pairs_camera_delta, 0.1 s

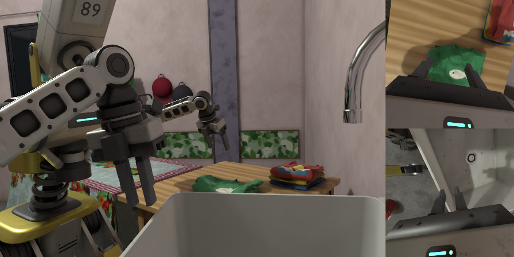R -83 111 502, 21 96 16, 93 -14 -34, 22. L 104 70 1263, 33 85 42, 72 6 -69, 77. Base. Camera 400, -5 -99 -12

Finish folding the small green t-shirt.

R: position x=+1 y=+0 z=+0 | L: position x=+7 y=+1 z=-8 rotation rx=+0.0 ry=+1.0 rz=+0.1 | base forward=+0 left=+0 turn_left=+1.0
